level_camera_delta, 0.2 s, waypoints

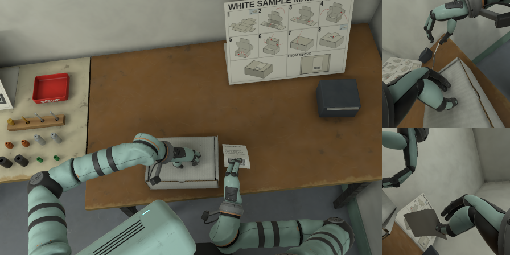R 39 1037 366, 29 45 85, -1 -88 47, 18, tips 13 24 105, 18 54 105, 3 54 105. L -110 1095 396, 1 100 1, -96 1 -28, 26, tips 13 -20 104, 17 -59 105, 4 -59 105. Base. Camera 1189, -8 90 43, 100 9 0

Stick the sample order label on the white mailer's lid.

R500500501500500500512t500491499i500506500m500507500 L499495501500500500513t500508501i500491500m500492501 B500500500
